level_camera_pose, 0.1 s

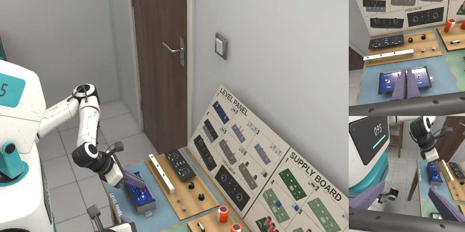R -226 877 704, -30 61 73, 93 0 38, 128. L -139 978 979, 58 77 28, 42 2 -91, 4. Camera 1056, -1 58 82, 100 2 0
R443719426470561573593500538128 L465744495558577528542502409004

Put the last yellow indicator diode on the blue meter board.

L465746495557577528542502409006
